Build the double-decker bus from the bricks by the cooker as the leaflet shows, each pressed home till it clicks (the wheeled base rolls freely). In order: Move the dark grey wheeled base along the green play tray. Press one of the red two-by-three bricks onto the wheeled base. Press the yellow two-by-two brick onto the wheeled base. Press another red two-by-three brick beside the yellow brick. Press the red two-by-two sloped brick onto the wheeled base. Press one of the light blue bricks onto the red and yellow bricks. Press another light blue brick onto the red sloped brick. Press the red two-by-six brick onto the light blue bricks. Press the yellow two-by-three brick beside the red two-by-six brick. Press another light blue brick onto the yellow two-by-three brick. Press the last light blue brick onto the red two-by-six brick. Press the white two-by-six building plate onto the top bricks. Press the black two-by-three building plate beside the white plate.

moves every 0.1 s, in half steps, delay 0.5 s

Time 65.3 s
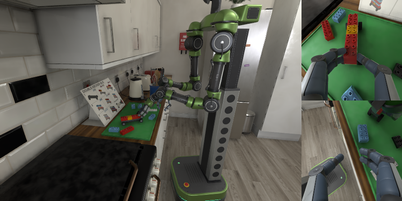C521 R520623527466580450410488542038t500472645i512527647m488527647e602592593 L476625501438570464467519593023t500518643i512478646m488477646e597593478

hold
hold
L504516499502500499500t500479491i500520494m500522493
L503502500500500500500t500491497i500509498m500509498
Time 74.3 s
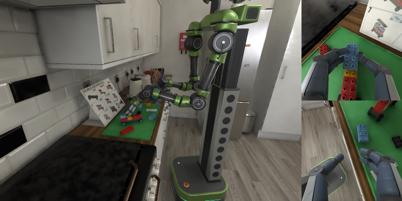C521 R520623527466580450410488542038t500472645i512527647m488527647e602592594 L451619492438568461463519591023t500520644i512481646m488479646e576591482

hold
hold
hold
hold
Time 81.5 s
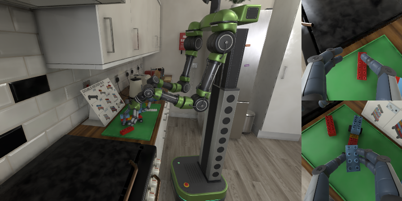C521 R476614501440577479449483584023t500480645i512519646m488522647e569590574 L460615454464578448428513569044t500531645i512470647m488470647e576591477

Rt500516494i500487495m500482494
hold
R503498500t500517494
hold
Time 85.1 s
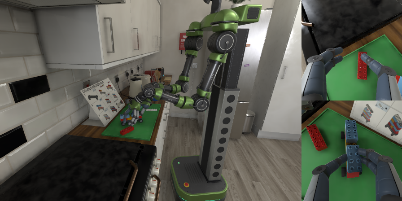C521 R469620496432573495468476592023t500483642i512522646m488524646e566588569 L461614455464578448428512569044t500531645i512470647m488470647e576591477

R504496505499500498500t500502499i500501500m500500499
R504488505t500499500i500503500m500502500
R504476507t500487501i500512500m500509500
R504456515500502500500t500482502m500510500 L500504506
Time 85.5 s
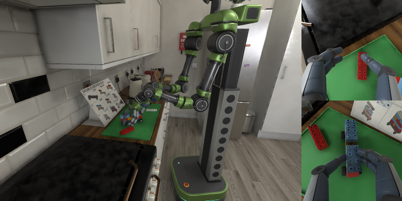C521 R469620497436576491466483593027t500480643i512523646m488525647e566589570 L460615454464578448428513569044t500531645i512470647m488470647e576591477

R508442528500506500500t500483502i500507501m500507500 L498510513
R515442545499510498500t500494501m500502500 L495522525
R521450561499512498500 L494532539
R526464580499516498500t500502500 L492538546
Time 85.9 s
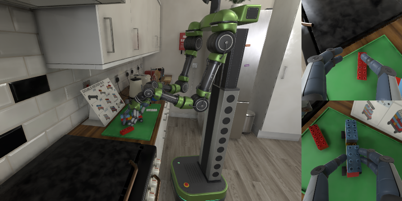C521 R469618497436577491466483593034t500477643i512527646m488528647e566589571 L460614454464578448428512569044t500531645i512470647m488470647e576591477

R531474595500520497500 L492538543
R533486613500524497500 L493530535
R538498625499526498500 L497522524
R539512629499526498500
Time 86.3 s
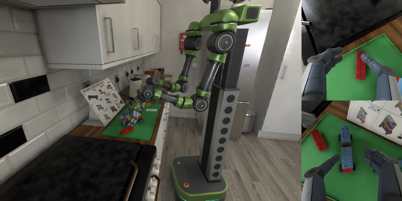C521 R471609503436577493470484594055t500463645i512535647m488535647e567590573 L459618457464578448428512569044t500531645i512470647m488470647e576591477

R539520627497526497500
R535524612499524498500
R531522595499520498500
R521518568500514500500
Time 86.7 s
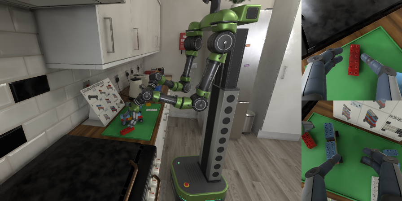C521 R476606521437578500482485597053t500464645i512535647m488535647e576592580 L458623464464578448428513569044t500531645i512470647m488470647e576591479

R515512545502510499500
R507506523
hold
R503500503
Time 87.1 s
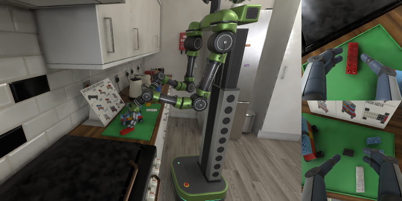C521 R481610541439579508495486599053t500464645i512535647m488535647e588593588 L458624464464578448428513569044t500531645i512470647m488470647e576591479

hold
hold
L501506502
L501516502
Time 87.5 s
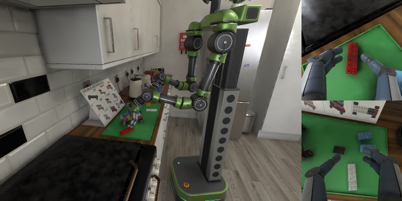C521 R483612546439579511499486599053t500464645i512535647m488535647e592593590 L458624464464578448428513569044t500531645i512470647m488470647e576591479

L502532499
L502542499
L502538499
L503528500
L503514500
hold
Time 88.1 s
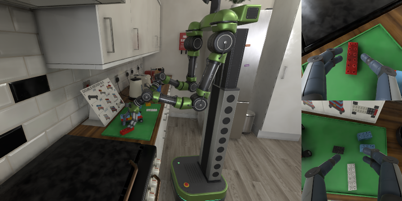C521 R483612547440579511499486599053t500464645i512535647m488535647e592593590 L457625464464578448428512569044t500531645i512470647m488470647e576591479

hold
Lt500496501i500505500m500505500
Lt500489501i500513500m500512500
Lt500488500m500512500
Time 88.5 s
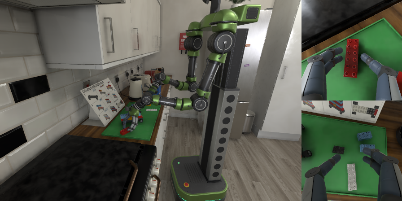C521 R483612547440579511499486599053t500464645i512535647m488535647e592593590 L457632464464578448428513569044t500531645i512470647m488470647e577591479

Lt500495499i500505499m500504499
Lt500487495i500510496m500510496
Lt500479490i500517493m500517493
Lt500476489i500519493m500519493
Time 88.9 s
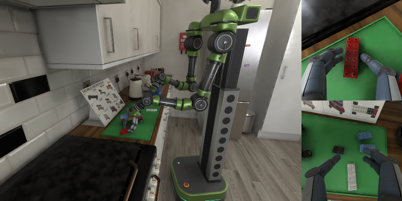C521 R483612547440579511499486599053t500464645i512535647m488535647e592593590 L457632464464578448428513569035t500527646i512475647m488475647e577591479

Lt500475488i500520492m500522492
Lt500474488i500522491m500524491
Li500523490m500524490
Lt500474488
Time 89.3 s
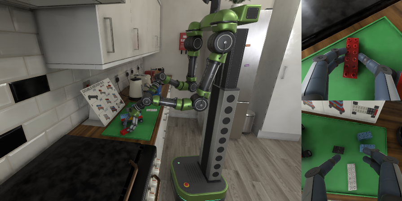C521 R483612547440579511499486599053t500464645i512535647m488535647e592593590 L457632464464578448428513569024t500521644i512480646m488479646e577591479

hold
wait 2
R505504509500502500500 L503492503
R509510523499504498500 L502480506500502500500
R516520550499510498500 L506460516500506500500
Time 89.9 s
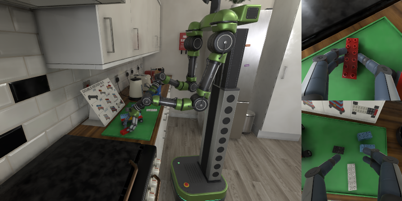C521 R483612547440579511499486599053t500464645i512535647m488535647e592593590 L457632464464578448428513569024t500520644i512480646m488479646e577591479

R522528573497514500500 L509442526498510501500
R530538598497520500500 L516426547496518501500
R535542609497522500500 L520418564494524502500
R535542606499522498500 L526422583491532502500
R531538592499518498500 L529432593491536502500
R522528566500514500500 L530450598491538505500
